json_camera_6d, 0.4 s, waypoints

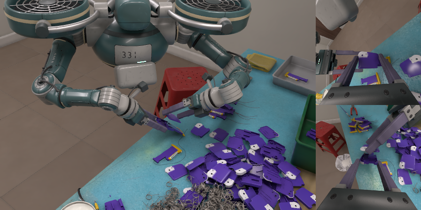R 3 62 1098, 62 35 70, 48 54 -69, 54. L 52 31 1108, -71 30 64, 70 19 69, 64. Camera 779, 5 -80 -59
{"right": {"position": [0.003, 0.062, 1.098], "rotation": [0.622, -0.765, -0.168, 0.479, 0.541, -0.691], "gripper": 0.054}, "left": {"position": [0.052, 0.031, 1.108], "rotation": [-0.088, -0.935, 0.343, 0.703, 0.186, 0.687], "gripper": 0.064}}

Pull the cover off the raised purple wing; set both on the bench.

{"right": {"position": [0.000, 0.069, 1.101], "rotation": [0.596, -0.778, -0.200, 0.479, 0.544, -0.689], "gripper": 0.044}, "left": {"position": [0.067, 0.014, 1.121], "rotation": [-0.097, -0.944, 0.317, 0.747, 0.141, 0.650], "gripper": 0.054}}
